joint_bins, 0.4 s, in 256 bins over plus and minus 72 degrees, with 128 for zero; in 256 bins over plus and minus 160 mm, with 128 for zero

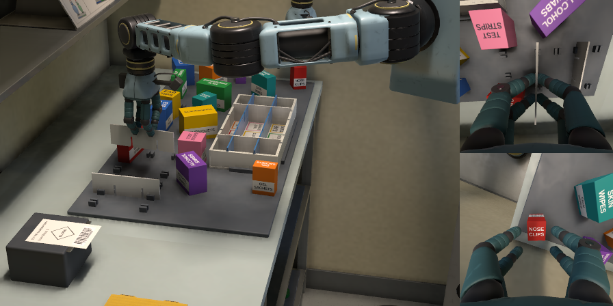R joints 82 52 -90 75 -93 82 160, 552 -340 114, 1 0 -100, 72 69 1, 44, tips 19 -30 131, 19 30 131, -19 31 131, -19 -31 131. L joints 84 43 -92 64 -91 83 128, 583 319 121, 0 0 -100, -29 96 0, 0, tips 19 7 130, 19 -6 131, -19 -7 130, -19 6 131. Torso joints 677. Base. Camera -385 1480 810, 48 -75 -45, -84 -54 0

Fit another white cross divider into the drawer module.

128 128 128 128 128 128 128 103 128 128 128 128 128 128 128 128 128 128 128 128 130 124 129 145 127 132 85 1 128 128 128 128 128 128 128 128 128 128 128 128 128 128 128 128
